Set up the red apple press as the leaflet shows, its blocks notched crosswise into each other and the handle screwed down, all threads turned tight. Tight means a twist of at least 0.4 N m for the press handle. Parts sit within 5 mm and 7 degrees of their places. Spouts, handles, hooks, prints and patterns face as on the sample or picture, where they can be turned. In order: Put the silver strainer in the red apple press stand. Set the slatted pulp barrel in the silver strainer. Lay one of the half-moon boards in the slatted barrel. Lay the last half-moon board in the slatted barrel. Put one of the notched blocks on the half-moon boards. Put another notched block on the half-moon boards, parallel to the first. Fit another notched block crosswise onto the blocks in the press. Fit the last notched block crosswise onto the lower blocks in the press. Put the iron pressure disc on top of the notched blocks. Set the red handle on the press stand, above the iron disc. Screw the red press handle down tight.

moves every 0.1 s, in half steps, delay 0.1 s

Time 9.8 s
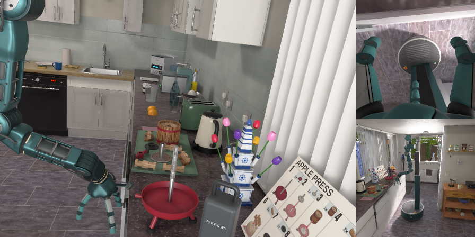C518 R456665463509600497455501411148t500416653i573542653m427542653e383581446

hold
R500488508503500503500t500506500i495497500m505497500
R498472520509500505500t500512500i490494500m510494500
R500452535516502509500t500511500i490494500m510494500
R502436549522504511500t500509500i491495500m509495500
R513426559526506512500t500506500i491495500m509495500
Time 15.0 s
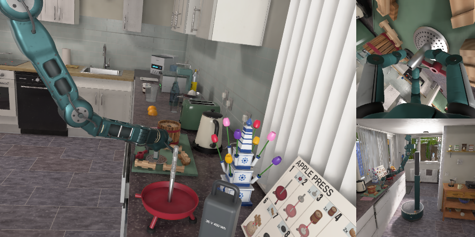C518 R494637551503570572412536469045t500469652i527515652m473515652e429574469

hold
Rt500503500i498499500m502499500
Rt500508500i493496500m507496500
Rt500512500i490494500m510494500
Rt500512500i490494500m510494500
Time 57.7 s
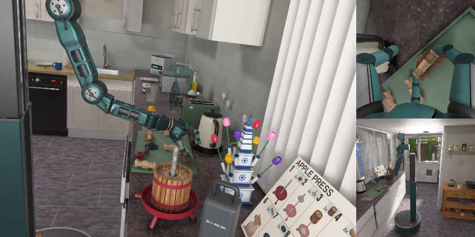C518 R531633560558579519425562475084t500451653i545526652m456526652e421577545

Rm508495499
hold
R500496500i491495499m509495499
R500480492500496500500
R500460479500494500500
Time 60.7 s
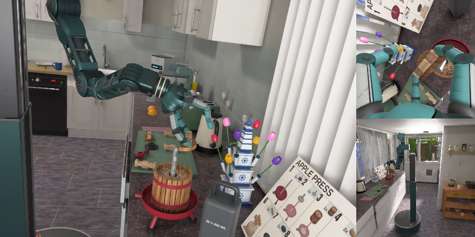C518 R523578452560580498420561504084t500451653i544525653m456525653e430559502

R493572504m516491497
R495564503i484491497
R496552501
R498528499
R498510499i483490497
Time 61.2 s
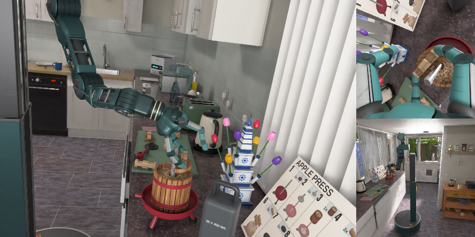C518 R521595452560580497420561503083t500451653i544525652m456525652e428562503

Rm516491497
hold
Rm517490497
hold
R499502502
R499508502499500502500i482490497
R497514503
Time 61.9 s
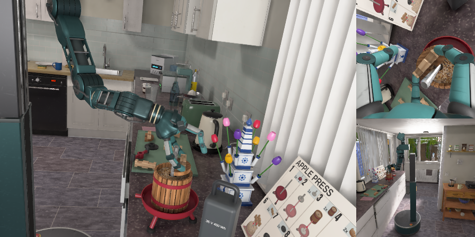C518 R521595452560580497420561503083t500451653i544525652m456525652e428562504

R497516503
R498518501m518490497
R500518500i481489497
R500518500
R502516501i481489496
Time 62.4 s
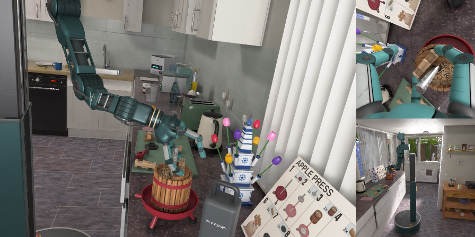C518 R521600452560580497420560503083t500451653i544525652m456525652e428562504

R502512501
hold
Ri481489496m519489496
hold
R500502500i480489496
hold
Rt500497500i483490497m516491497
Rt500491500i488493498m511494498
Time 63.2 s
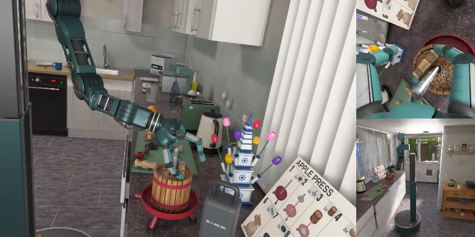C518 R521602452560580497420560503084t500450653i544525652m456525652e428562504

Rt500490500i491495499m509495499
Ri492495499m507496499
Ri493496500m506496500
Ri495497500m505497500
Ri496498500m504498500
Ri497498500m503499501
Ri499499500m501499501
Ri499500500m500500501
Ri501501500m499500500
Ri502501500m498501500
Ri503502500m497502500
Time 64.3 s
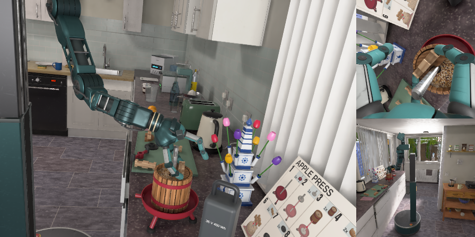C518 R521602452560580497420560503094t500440653i546527653m454526653e428562504

Ri503502500m496502500
Ri504502500m495503500
Ri505503500m494503500
Ri506503500m493504499
Ri506504500m492505499
Ri507504500m492505499
Ri508504500m491505500
Ri508505500m491505500
Ri509505500m490506500
Ri509505499
Ri510506499m490506499
Rm490506499
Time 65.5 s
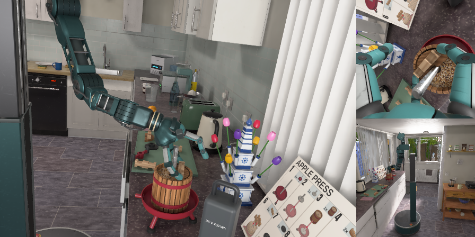C518 R521601452560580496420560503101t500440653i552530652m450529653e428562503

Rm490506499
hold
Rm490506499
Ri504502500
hold
Ri503502500
R498506506m490506499
R492488506i502501500
R486468506501500502500t500498500i503502500m488507499
R480450504498498506500i500500501m497502500
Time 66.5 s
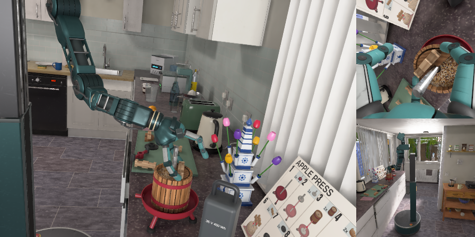C518 R520599453560580497420560503111t500440653i556532652m442534652e427563504

R472452508497492510500i498499500m505497501
R457474524499486518500i497498500m508496501
R443498543500482527500
R442516566501480532500m503498500
R449524585501478532500
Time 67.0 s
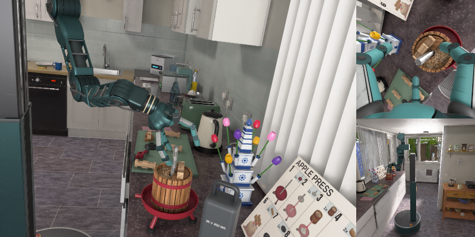C518 R507594461544590502411544492107t500439653i554531652m446531652e424566507

R463526600502476528500
R474526605503476524500
R482526607504476522500
R484526608504478520500
R488526607504478520500
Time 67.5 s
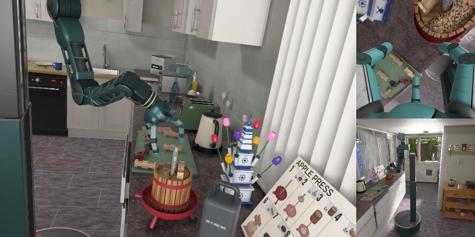C518 R499601488522597510407524474107t500439653i554531652m446531652e423572518

R488526607503478518500
R489524610503478518500
R488524607504480516500
R488524607504480516500
R485526609504480516500
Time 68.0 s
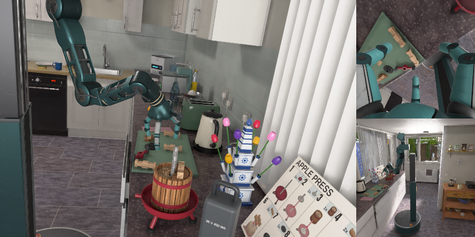C518 R496607514506599515410512458107t500439653i554531652m446531652e422575529

R488524607504480516500
R487526609504482516500
R485524609504480516500
R484522608502480513500
R484522608502480513500
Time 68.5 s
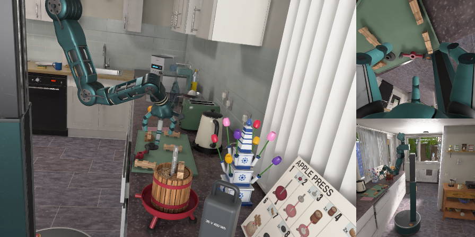C518 R491613545488598516419500441107t500439653i554531652m446531652e422576539

R484524608502482513500
R482522607502480513500
R479520609502480513500
R479520609502480513500
R479520609500482513500
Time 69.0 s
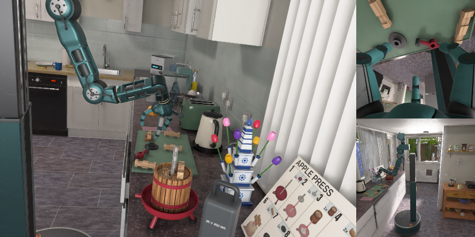C518 R486619574473595513432491428107t500439653i554531652m446531652e425576548

R477520608500482513500
R475520608500480513500
R473520607501480511500
R472522604501478511500
R474522597498478512500
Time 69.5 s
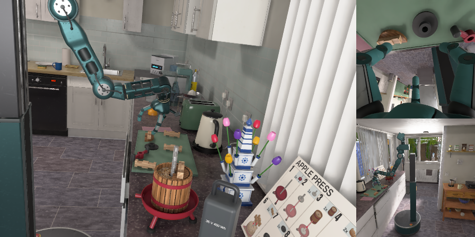C518 R479624599462592507446484418107t500439653i554531652m446531652e430572560

R477522587498480512500
R483520564497484510500
R489518536496486507500
R495510515
hold
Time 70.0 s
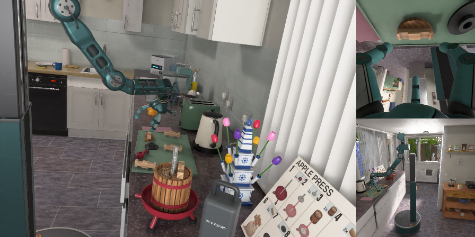C518 R474629616453588497462476411107t500439653i554531652m446531652e437564571

hold
R501500498500500500500
hold
hold
hold
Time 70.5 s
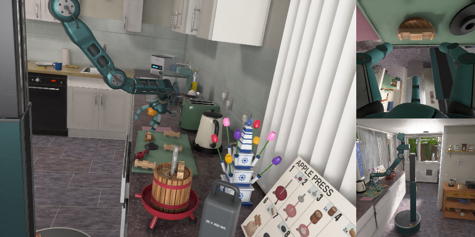C518 R474630616453588497462476411107t500439653i554531652m446531652e437564571

hold
R499518498
R497536497
R497542497
R500538500
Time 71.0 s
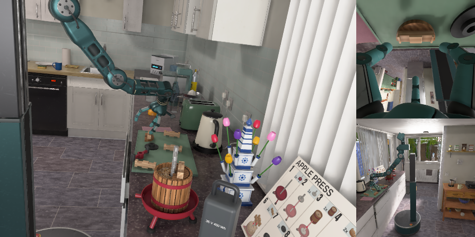C518 R474634615453588497462476411107t500439653i554531652m446531652e438564571

R502532501
R502526501
R500516500
hold
hold
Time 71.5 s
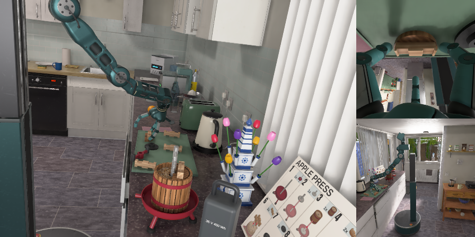C518 R474641615453588497462476411107t500439653i554531652m446531652e440561572

Rt500501500i497498500m503498500
R500500500500498500500t500507500i493496500m508496500
Rt500511500i489494500m511494500
Ri490494500m510494500
Rt500506500i496497500m504497500
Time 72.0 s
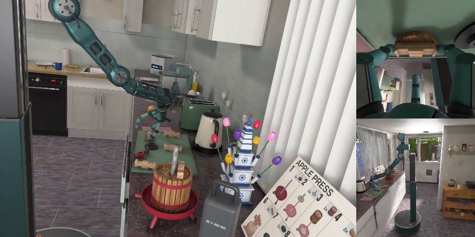C518 R474641615453588496462476410087t500447653i545526652m456525652e440561572

Rt500495500
Rt500499500i492495499m506497499
Rt500505499i487492498m512493498
Rt500509499i487492498m512493498
Rt500515499i485491498m512493498
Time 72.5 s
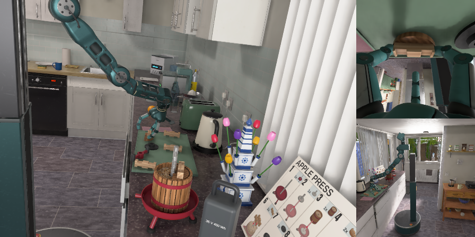C518 R474641615453588496462476410077t500445652i541524652m467519651e440561572

Rt500516498i484490497m509495498
hold
Rt500512499i486491497m501500500
R500496500t500508500i490493499m495503502
R500486500t500506500i492495499m492504502
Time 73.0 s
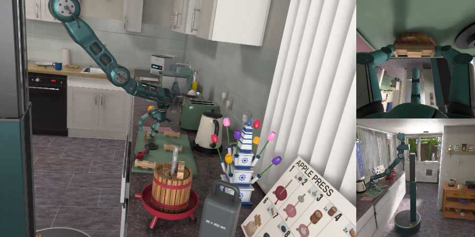C518 R474640615453588496462476410072t500446652i542524652m472516650e440561572

R500476500t500505500i494495500m492504502
R500466500t500506500i493495499m496502501
R498462499t500510499i489492498m502499500
R499474498t500514499i484489497m508495498
Ri483489496
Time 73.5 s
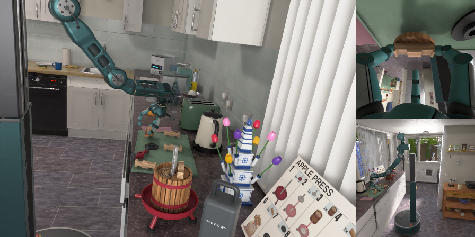C518 R474633615453588496462477410074t500447652i542524653m470517651e437564571

R500500500t500512499i484489497
Rt500509499i488491498m498501501
Rt500507499i491493498m494503501
Rt500506500i493494499m493504502
R501496498500498500500t500504500i495495499m493504501
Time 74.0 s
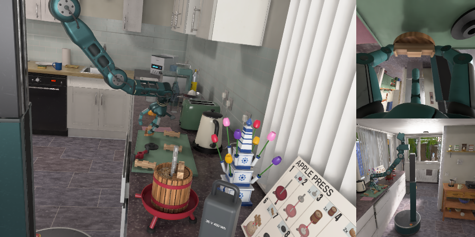C518 R474633615453588496462476410074t500446652i542524653m470517651e437564571

R501490498501490498500t500507500i493494499m498501501
R504486495501482498500t500511499i489491498m504498499
R507486492502472499500t500515499i485489497m509495498
R509488484502466499500i484488496
R512488474500462500500t500512499i485489497m503498499
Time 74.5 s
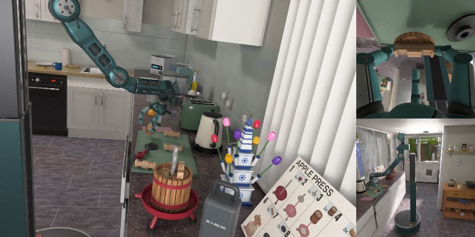C518 R475631613456589489480478405071t500447653i542524652m474515650e440562572

R517488465500462500500t500509499i489491498m497502501
R519488458500462500500t500507500i491492499m494504502
R524488451500460500500t500505500i493493499m493504502
R525488445500460500500t500504500i495494499m494504501
R529490440500460500500t500506500i493493499m498501500
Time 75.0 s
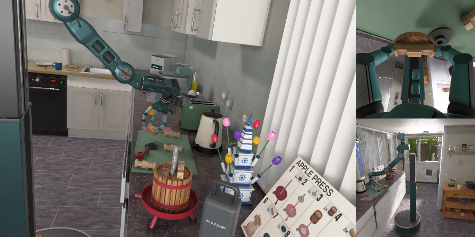C518 R481628601463589474514478403076t500446653i542524653m468519652e447556572

R530492436500460500500t500511499i489490498m504498499
R532492430500462500500t500514498i485488496m509495497
R533492426498462499500t500514498i484488496
R534494423498460499500t500512499i486488497m504498499
R537494421498460499500t500509499i489490498m497502501
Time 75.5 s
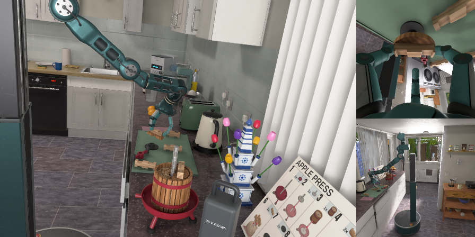C518 R490626582474589463547478415070t500447652i541524652m475514649e453551568

R535496419500460500500t500507500i492492499m494504502
R538496416500460500500t500505500i494493499m493504502
R538496411498460499500i495494499m494503501
R540494410499460498500t500508499i492492498m499501500
R540494410501460498500t500512499i488490498m505497499
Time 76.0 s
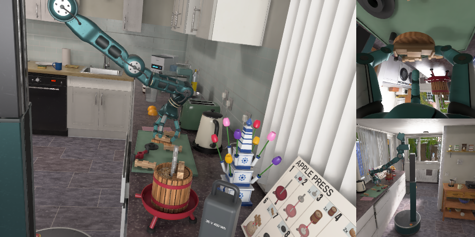C518 R500625560490589456574477437076t500446652i542524652m468519651e458547560

R541492408501462498500t500514499i485488497m508495498
R541490408499460498500i485488497
R541488408498460499500t500511499i487489497m502499499
R541484408498460499500t500508499i490490498m496502501
R541478408498460499500t500506500i493492499m493504502
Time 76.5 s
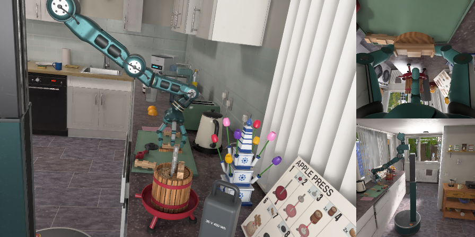C518 R512622535507589455591476466071t500446652i542524652m474515650e462544551

R536474409498460501500t500505500i494493499m493504502
R536468409498460501500i495494499m495503501
R536460409498460501500t500509500i491491499m501500500
R536452409499462502500t500513499i486489497m507496498
R534444410499462502500t500515498i485487496m509495497
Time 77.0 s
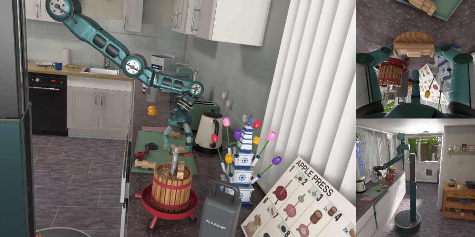C518 R522613511521589459597477501074t500446653i541524653m470518651e462543540

R530438411500462500500t500513498i485488496m506496498
R521434412500462500500t500511499i488489497m500500501
R516426413498464499500t500508500i491491499m495503502
R509422417498466499500t500506500i493492499m493504502
R500418418500466500500t500505500i495494499m493504501
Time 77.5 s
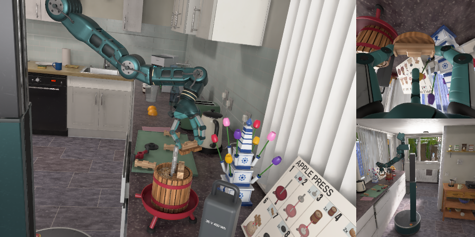C518 R528595489533589468592477532074t500446653i542524653m471517651e461543528

R489418421500466500500i494494499
R478420422498466499500t500509499i491491498m501499499
R466424427498466499500t500513499i486489497m507496498
R453428427498466499500t500514499i484488497m509495498
R438446429498464499500i485488497
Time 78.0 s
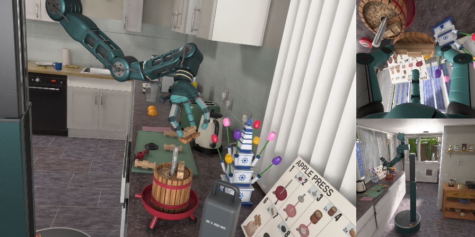C518 R521574469541589480578477559072t500447652i541524652m473516650e455545516

R423474430499462502500t500511499i487489497m501500500
R426514440501464504500t500509499i490491498m496502501
R444558451501464504500t500507500i493492499m493504502
R470588468501466502500t500505500i495493499m493504502
R495596484501470498500i495494499m494503501
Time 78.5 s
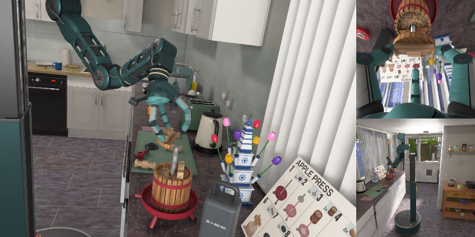C518 R506581454544590494555478581075t500446653i542524653m469518651e442554507

R512584495499478496500t500509500i492492499m499500500
R517566499t500512499i487489498m506497499
R515542500t500514498i484487496m509495497
R506518502i484487496m507496498
Rt500511499i487489497m501499500
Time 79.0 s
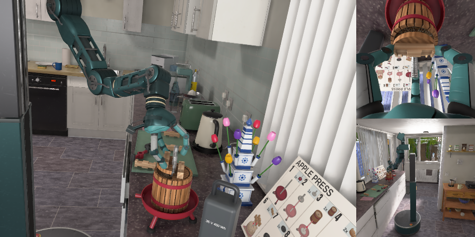C518 R509596454546589499546477586070t500447652i541524652m475515649e439557508

Rt500508499i490491498m496502501
Rt500506500i493492499m493504502
Rt500505500i494493499m493504502
R500500500i495494499m495503501
R500508500499500498500t500509500i492492499m501500500
